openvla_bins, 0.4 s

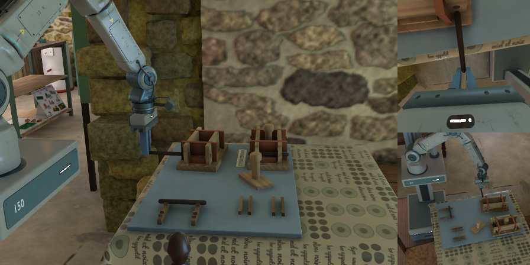R -159 53 1410, 3 96 29, -23 29 -93, 11. Camera 1249, -3 -96 -29

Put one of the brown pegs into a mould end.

144 128 124 128 128 128 0
